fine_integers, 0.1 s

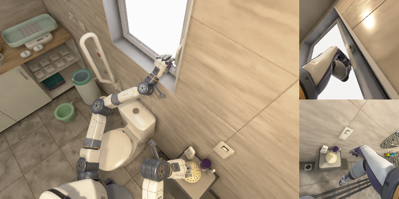R 513 86 1328, 0 0 -100, 100 0 0, 96, tips 15 -12 123, 21 106 124, 4 106 125, -13 107 122, -28 104 102. L 638 586 1509, 86 51 0, 0 0 -100, 0, tips 21 -45 81, 17 -47 124, 6 -43 74, -10 -40 66, -22 -39 60. Base. Camera 377 -31 2168, 10 51 -85, 98 -21 -1
51264,8583,132836,22211,22208,-5,9600,1493,-1202,12307,2112,10563,12425,394,10632,12533,-1255,10667,12163,-2815,10435,10224,63800,58645,150882,-14192,8038,-8072,0,2106,-4459,8064,1740,-4662,12394,600,-4349,7417,-1010,-4028,6605,-2230,-3853,6018,0,0,0

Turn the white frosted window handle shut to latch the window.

51333,8538,132826,22214,22217,-4,9600,1492,-1200,12307,2113,10562,12425,393,10631,12533,-1256,10666,12164,-2816,10434,10224,64362,57906,150762,-14196,8102,-8044,0,2102,-4463,8061,1768,-4294,12248,601,-4364,7444,-1022,-4003,6652,-2209,-3842,6024,0,1,-1
